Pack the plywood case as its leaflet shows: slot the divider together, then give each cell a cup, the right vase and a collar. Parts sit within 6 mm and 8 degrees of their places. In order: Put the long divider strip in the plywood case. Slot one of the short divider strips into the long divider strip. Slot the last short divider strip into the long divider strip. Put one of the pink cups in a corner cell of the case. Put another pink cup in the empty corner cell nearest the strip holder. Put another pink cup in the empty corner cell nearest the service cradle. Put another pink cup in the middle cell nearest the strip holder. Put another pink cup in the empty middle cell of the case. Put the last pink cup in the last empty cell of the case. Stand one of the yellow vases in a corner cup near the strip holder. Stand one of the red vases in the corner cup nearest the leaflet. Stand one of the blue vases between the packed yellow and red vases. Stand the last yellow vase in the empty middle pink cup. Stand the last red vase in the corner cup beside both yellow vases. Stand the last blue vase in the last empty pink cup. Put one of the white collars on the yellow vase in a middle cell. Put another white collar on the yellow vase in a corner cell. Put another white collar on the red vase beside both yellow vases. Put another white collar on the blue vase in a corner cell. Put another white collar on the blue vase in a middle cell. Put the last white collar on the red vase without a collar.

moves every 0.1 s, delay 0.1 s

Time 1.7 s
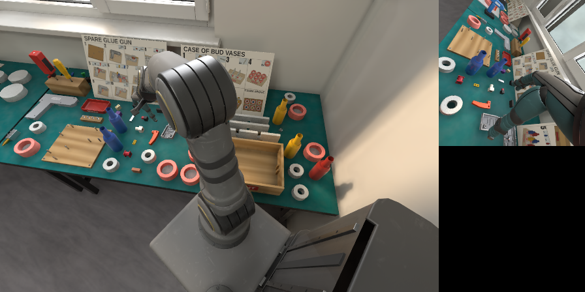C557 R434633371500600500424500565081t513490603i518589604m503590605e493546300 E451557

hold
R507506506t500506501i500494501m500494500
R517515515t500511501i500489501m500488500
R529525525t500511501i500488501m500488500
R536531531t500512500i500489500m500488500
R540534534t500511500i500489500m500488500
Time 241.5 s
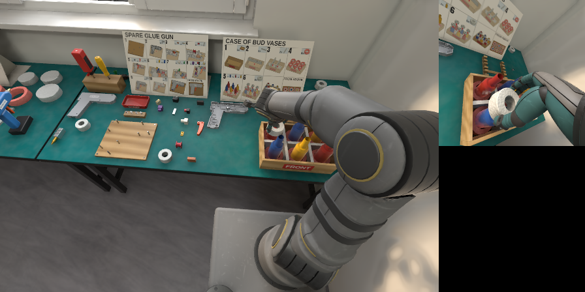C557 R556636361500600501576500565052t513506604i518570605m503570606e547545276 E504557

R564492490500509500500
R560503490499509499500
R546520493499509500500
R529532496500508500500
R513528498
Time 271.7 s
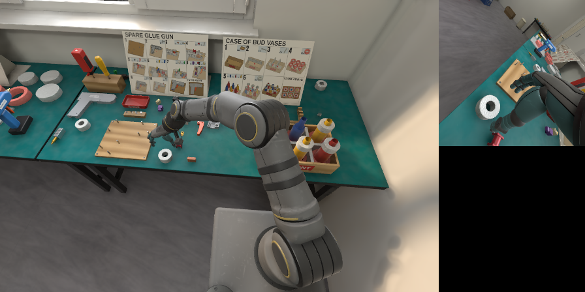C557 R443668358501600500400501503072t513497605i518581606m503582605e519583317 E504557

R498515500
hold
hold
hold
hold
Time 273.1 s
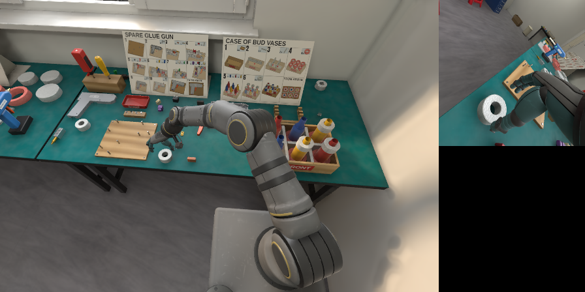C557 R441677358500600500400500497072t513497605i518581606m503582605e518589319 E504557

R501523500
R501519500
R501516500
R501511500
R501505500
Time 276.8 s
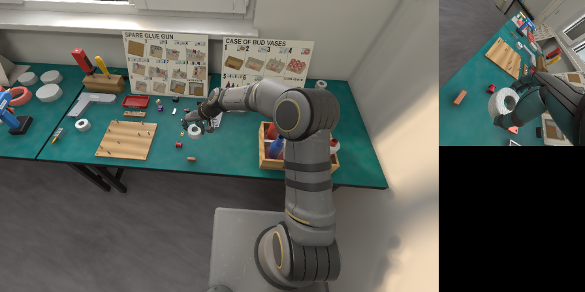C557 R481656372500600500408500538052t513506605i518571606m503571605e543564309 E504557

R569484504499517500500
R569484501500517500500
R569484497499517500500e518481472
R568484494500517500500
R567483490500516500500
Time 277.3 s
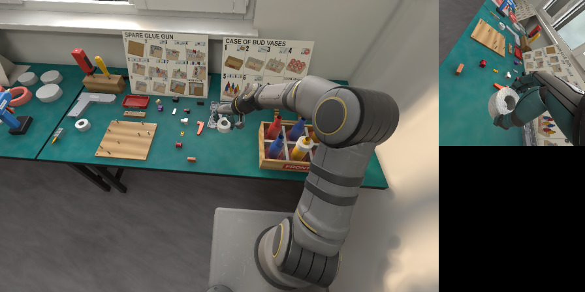C557 R511649373500600500420500561052t513506605i518571606m503571605e553555298 E504557

R567483487500516500500
R566482483499517500500
R565482480499517499500
R563482475499517499500
R560484473499517500500
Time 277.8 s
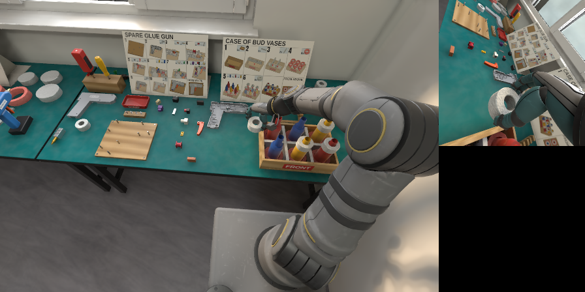C557 R539641367500600501438499578052t513506605i518571606m503571605e555548283 E504557

R550497476499517500500
R538510481500516500500
R523514489500511500500
hold
hold
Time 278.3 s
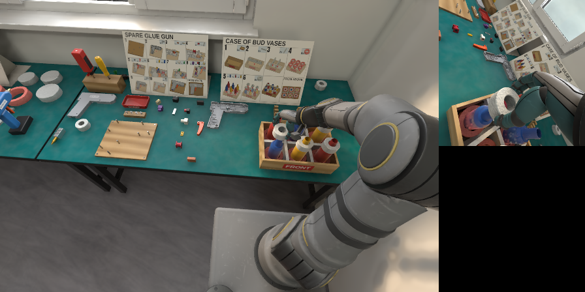C557 R557642358500600501456499590052t513506605i518571606m503571605e554546277 E504557

hold
R500500500499500499500
hold
hold
hold
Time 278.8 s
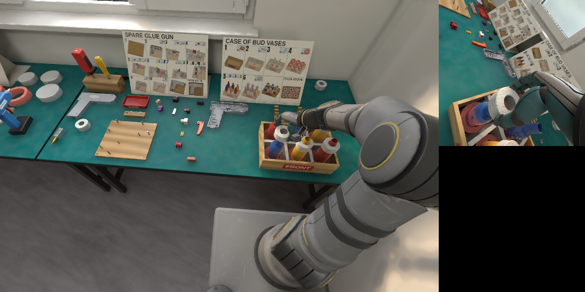C557 R557642358500600500457500590052t513506605i518571606m503571605e554546277 E504557

hold
hold
R500500501
R500501501
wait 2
R500500501
hold
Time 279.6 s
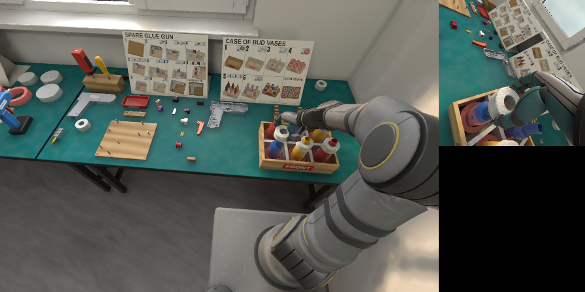C557 R557643358500600500457501590052t513506605i518571606m503571605e554546277 E504557

hold
R500503500501500502500
R500506500t501507500i499496500m501497500
R501510500500500502500
R501512500
R500515500
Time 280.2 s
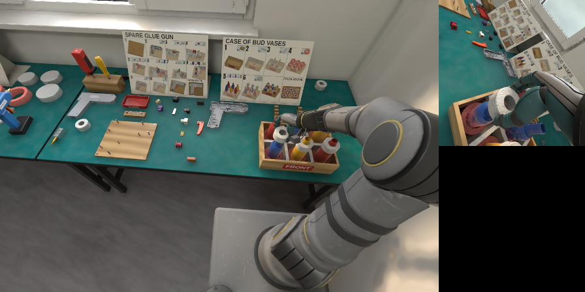C557 R557645358498600500457499590052t513506605i518571606m504571605e557547279 E504557

R500518500
R500521500
R500522500
R500519500
R501515500
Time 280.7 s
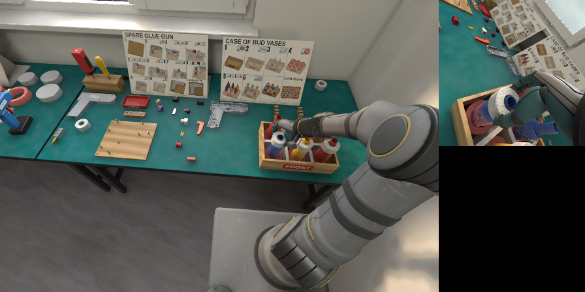C557 R557654358498600500457499590052t513506605i517571606m504571605e562550283 E504557

R501509501
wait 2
R500500500
hold
Rt500506500i500497500m500498500
Rt500502500i500499500m500499500
Rt500499500i500501500m500501500
Rt500498500i500501500m500501500
Rt500498500i500502500m500502500
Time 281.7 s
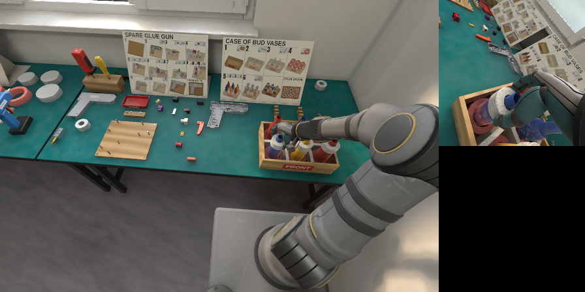C557 R557656358498600500457499590056t513504605i518573606m503572605e564551284 E504557

Rt500498500i500503500m500503500
Rt500495500i500506500m500507500
Ri500506500m500507500
hold
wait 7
R500490500
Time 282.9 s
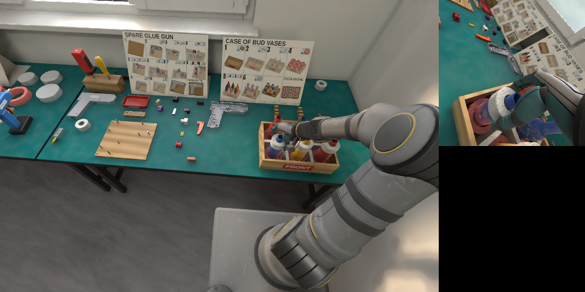C557 R557656358498600500457499590068t513499605i518579606m503580605e564551284 E504557

R501479500t500498500i500502500m500502500
R502463500500503500500
R507456500500506500500
R526464500500512500500
R547480500500516500500
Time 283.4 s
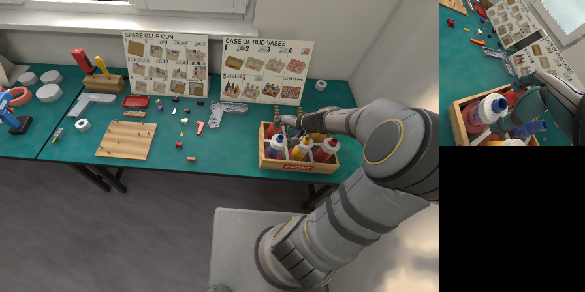C557 R560643358499600500463499593072t513497605i518581606m503581605e555546277 E504557

R563493500500518500500
R569498501500518500500
R571500500500519499500
R571500500500519499500
R570500500500519499500
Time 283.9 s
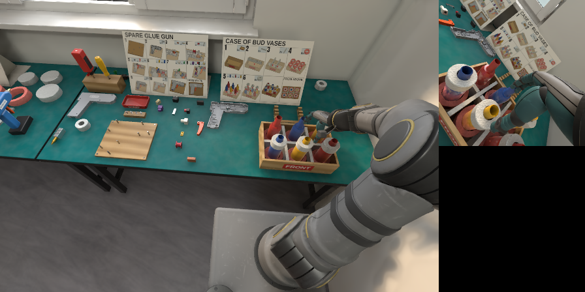C557 R588641358499600501489499599072t513497605i518581606m503581605e561548279 E504557

R570500500500519499500
R570500500500519499500
R570500500499519499500
R570500500499519499500
R570500500500519499500
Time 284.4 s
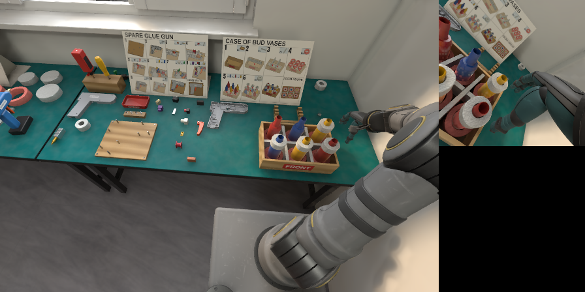C557 R618641359499600500518500598072t513497605i518581606m503581605e570554284 E504557

R569500500500519499500
R568500500500519499500
R563500500500517499500
R554500500500515499500
R535499501500510499500
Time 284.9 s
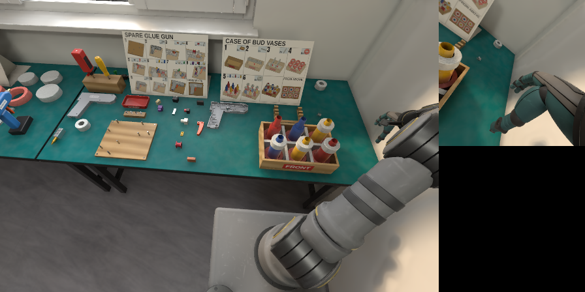C557 R646641358500600500543500590072t513497605i518581606m503581605e580564291 E504557

R517499501
hold
hold
hold
B500501500
B500509500
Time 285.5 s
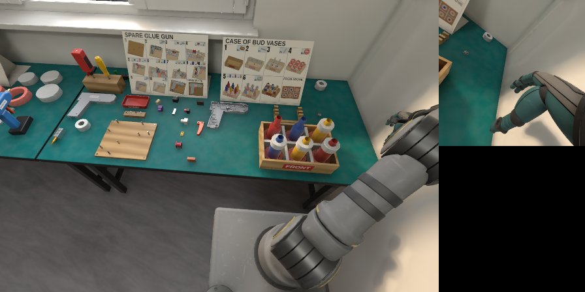C557 R651641359500600500547500588072t513497605i518581606m503581605e581566292 E504557

B500524499
B500539498
B501550497
B501553497
B501550498
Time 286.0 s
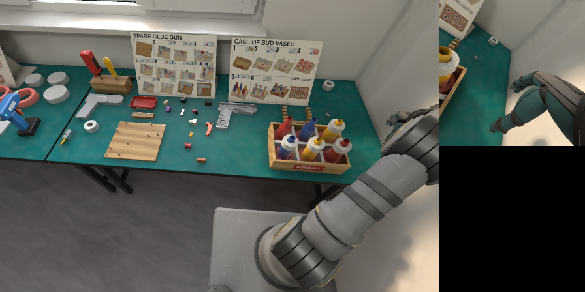C557 R651641359500600500547500588072t513497605i518581606m503581605e578566293 E504557

B500540498
B500525498
B501510499
B507501500
B516499500
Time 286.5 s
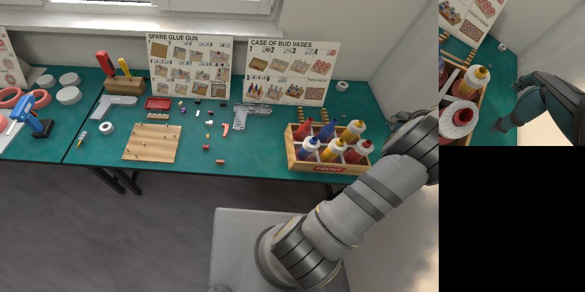C557 R651641359500600500547500588072t513497605i518581606m503581605e582566293 E504557

B526499500
R499501503500500500500 B535500501
B544500501
B551500500
B558500500
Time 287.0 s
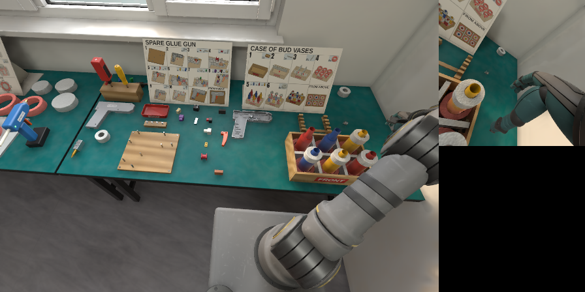C557 R651641359500600500547500588072t513497605i518581606m503581605e582566296 E504557

B563500500
B567499500
B570499500
B571500500
B571500500
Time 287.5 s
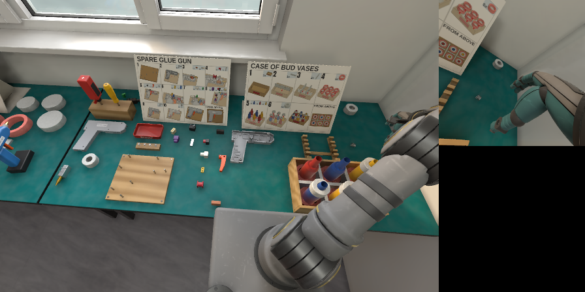C557 R651641359500600500547500588072t513497605i518581606m503581605e581566296 E504557

B570500501
B567500501
B563500500
B558500500
B551500500
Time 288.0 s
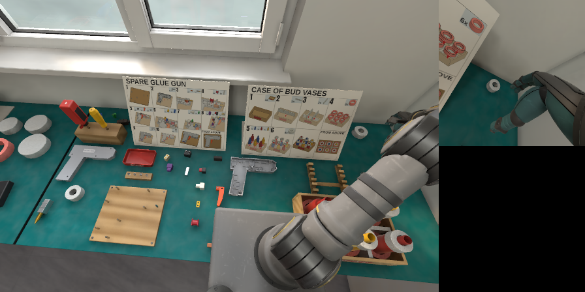C557 R651641359500600500547500588072t513497605i518581606m503581605e581566295 E504557

B543500500
B535500500
B526500500
B517500500
hold
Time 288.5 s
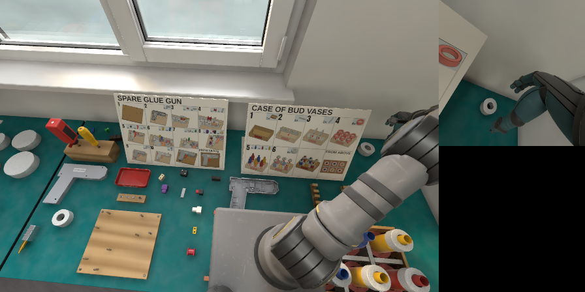C557 R651641358500600500547500588072t513497605i518581606m503581605e581566292 E504557

hold
hold
hold
hold
hold
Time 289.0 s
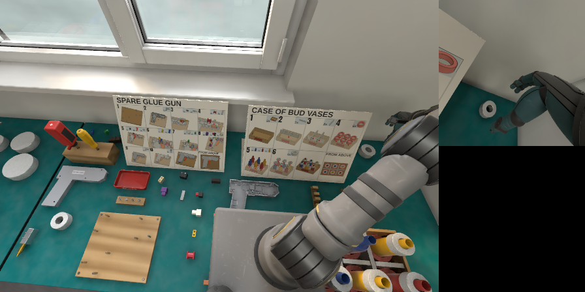C557 R651641359500600500547500588072t513497605i518581606m503581605e581566292 E504557

hold
R513500509
R527501517
R536509523
R535520522
R524536515
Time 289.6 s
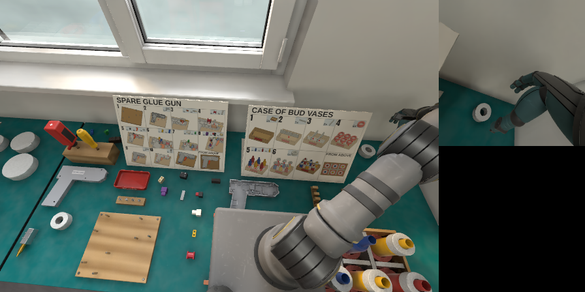C557 R659642364500600500547500588072t513497605i518581606m503581605e588579298 E504557

R512549508
R504558503
R501560501
R500555500
R500546500
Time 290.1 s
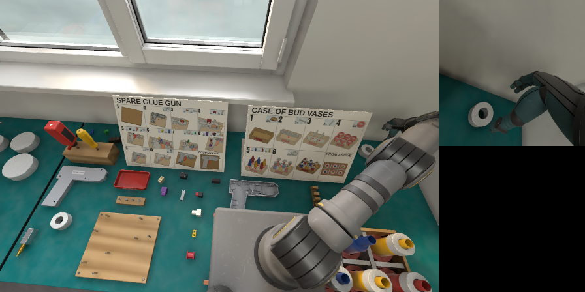C557 R664664367500600500547500588072t513497605i518581606m503581605e594595300 E504557

R499530500
hold
R500504500
hold
hold
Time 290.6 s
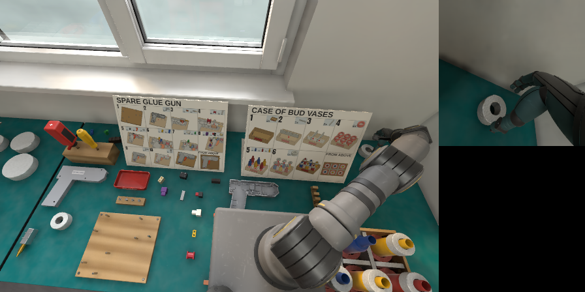C557 R664674367500600500547500588072t513497605i518581606m503581605e595599300 E504557

R500511500
R500521500
R500527500
R500523501
R499520500
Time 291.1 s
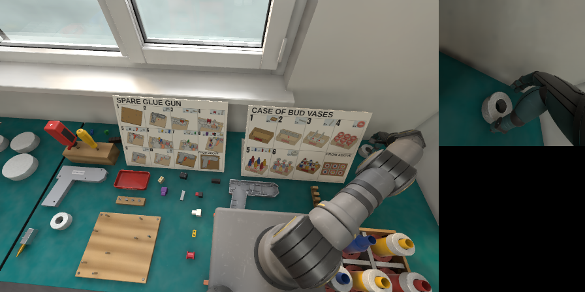C557 R664682367500600500547500588072t513497605i518581606m503581605e595606300 E504557

R499516500
R500511500
R500505500
hold
Rt500503500i500498500m500497500
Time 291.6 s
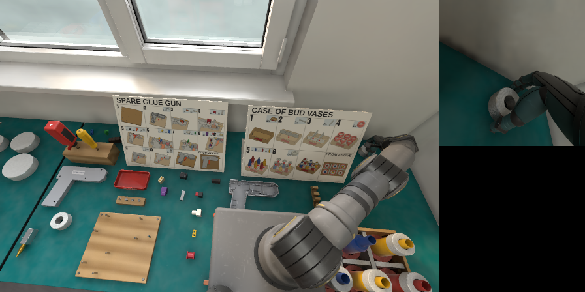C557 R664686367500600500547500588072t513497605i518581606m503581605e595610300 E504557

Rt500505500i500496500m500495500
hold
Rt499504500i500496500m500495500
Rt499504500i500496500m500495500
Rt500504500i500496500m500495500
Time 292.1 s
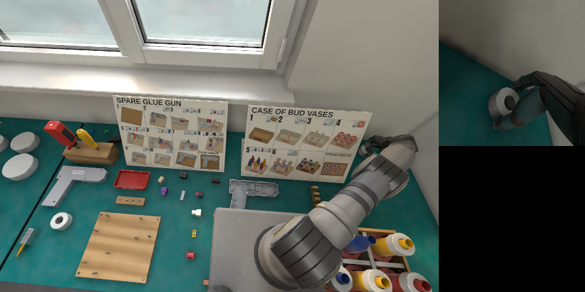C557 R664686367500600500547500588060t513503605i518576606m503575605e595609300 E504557

Rt500504500i500496500m500495500
Rt500504500i500496500m500495500
Rt500499500i500496500m500499500
Rt500499500i500496500m500501500
Ri500501500m500499500
Rt500506500i500499500m500498500
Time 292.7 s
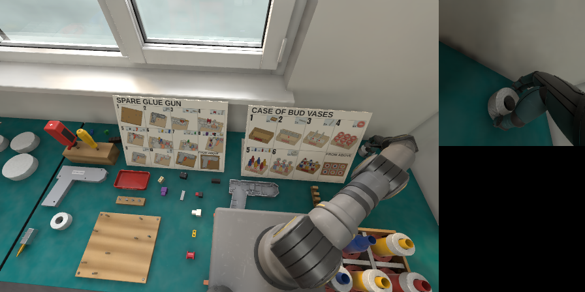C557 R664686367500600500547500588055t513504605i518571606m503571606e595609300 E504557

Rt500509500i500498500m500497500
Ri500496500
Ri500495500m500496499
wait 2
R500488500
R500475500500501500500
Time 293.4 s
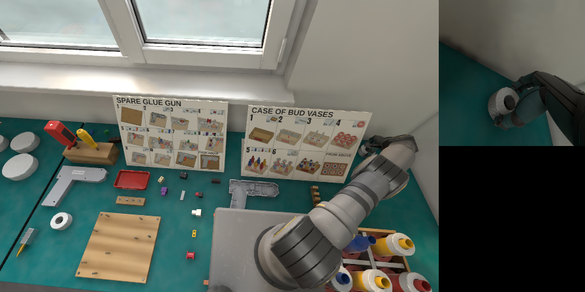C557 R664686367500600500547500588052t513506605i518570606m503571605e595609300 E504557

R502459498500502500500
R504450494500503500500
R510446485500508500500
R515447476500512500500
R519449468500516500500
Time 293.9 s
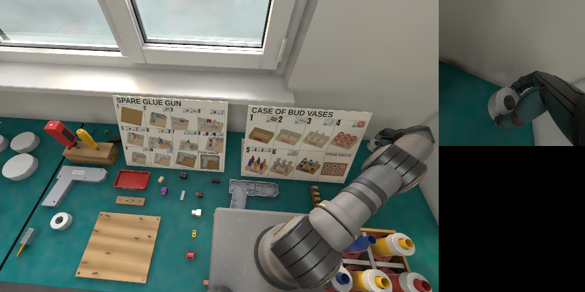C557 R666668364501600500552499585052t513506605i518570606m503571605e594592299 E504557

R520450465500518500500
R520450463499518500500
R519450463499518501500
R518450462499518501500
R517451462500518500500
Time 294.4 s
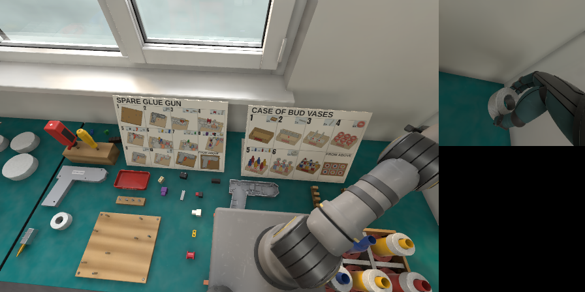C557 R675647349500600500572500569052t513506605i518570606m503571605e590578294 E504557

R515455465500517500500
R512462470500514500500
R507475480499509500500
R503487490
hold
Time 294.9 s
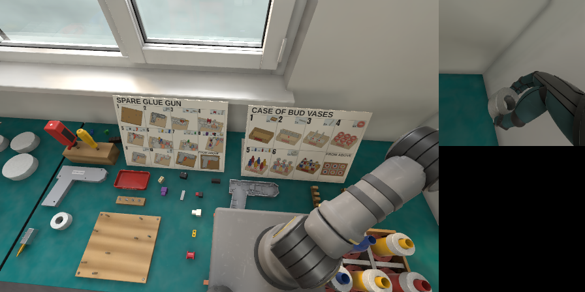C557 R680630336500600500585500553052t513506605i518570606m503571605e587572292 E504557

hold
hold
hold
B497504500
B490510500
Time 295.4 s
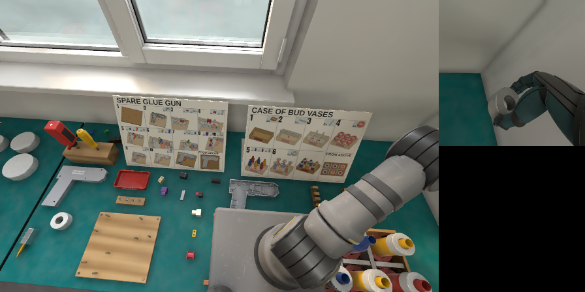C557 R680630336500600500585500552052t513506605i518570606m503571605e586572292 E504557

B482518500
B475524500
B469531501
B464537501
B459542501
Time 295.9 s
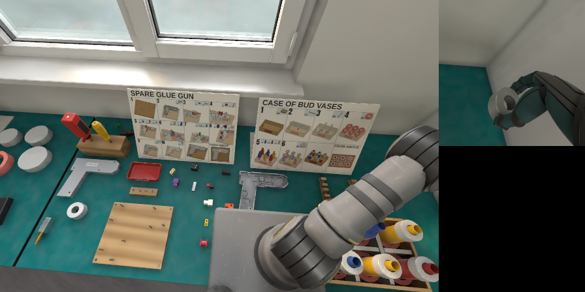C557 R680630336500600500585500552052t513506605i518570606m503571605e586572292 E504557

B455545500
B452547500
R500499500 B451549501
B450550501
B451549501
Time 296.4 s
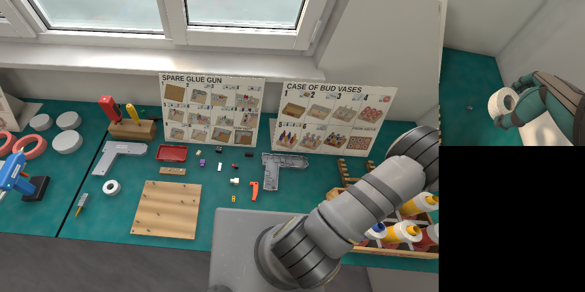C557 R680630336500600500585500552052t513506605i518570606m503571605e587572292 E504557

B453547501
B456544501
B460540500
B465535500
B471529500
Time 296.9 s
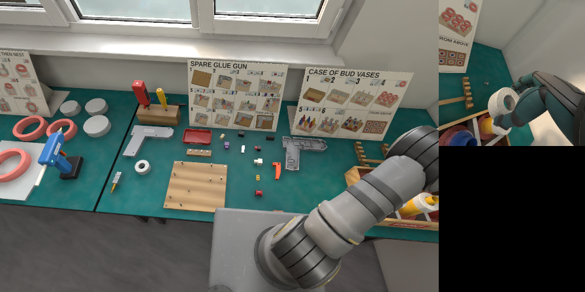C557 R681630336500600500585500552052t513506605i518570606m503571605e587572292 E504557

Rt501507500 B477523500
B485516500
B492508501
hold
hold
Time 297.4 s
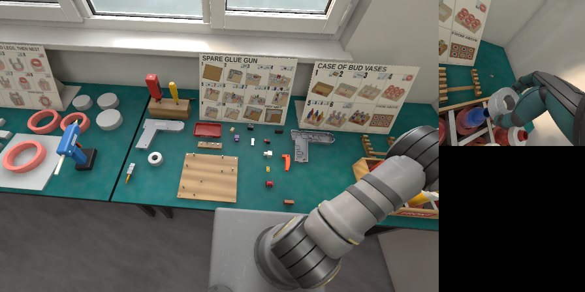C557 R681630336500600500585500552052t513506605i518570606m503570605e587572292 E504557

hold
hold
R499501500500499500500
R499512499500494500500
R499524498500488500500
R499533498500484500500
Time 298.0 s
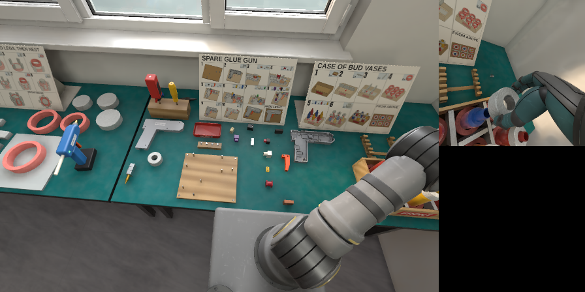C557 R680632336500600500583500555052t513506605i518570606m503570605e588572291 E504557

R499533498500484500500
R499523499500489500500
R499511499
R499503500
hold
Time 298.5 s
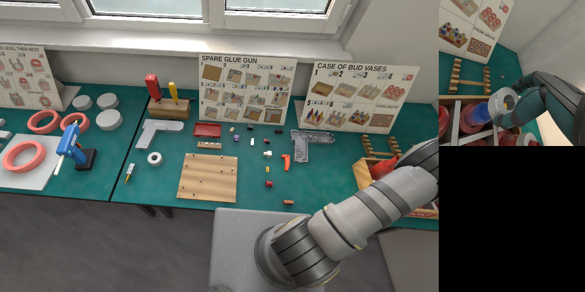C557 R680642335500600500573500569052t513506605i518570606m503570605e592575288 E504557

hold
R500503500502500501500
R501507500503500501500
R501510500
R500512500
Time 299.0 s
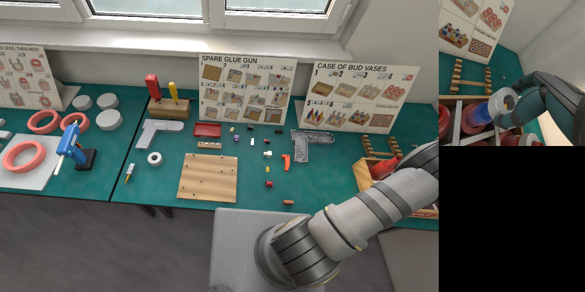C557 R680644335499600502573499569052t513506605i518570606m503570605e593576287 E504557

R499515501
R499519500
R500521501
R500521500
R500519500
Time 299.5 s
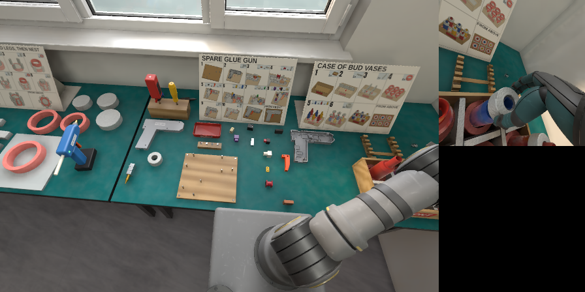C557 R680652335499600502573499569052t513506605i518570606m503570605e595579287 E504557

R500516500
Rt499507500m501497500
R499504501
hold
hold
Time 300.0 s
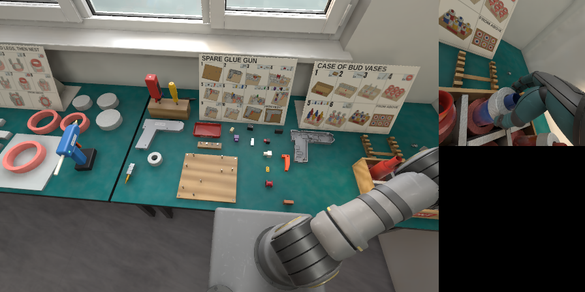C557 R680656335499600502573499569052t512506605i518570606m504571605e596580287 E504557

hold
R500500500t500505500i499497500m500498500
Rt500502500i500499500m500499500
Rt500499500i500501500m500501500
Rt500499500i500501500
Rt500498500i500502500m500502500
Rt500497500i500503500m500503500
Rt500494500i500507500m500507500
Rt500496500m500507500
Ri500505500
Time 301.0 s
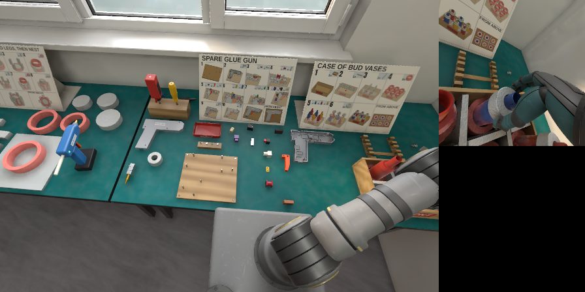C557 R680656335499600502573499569063t512501605i518576606m504576606e596581287 E504557

hold
hold
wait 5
R500490501
R500479501500499500500t501498500i500502500m500502500
R499463501500497500500
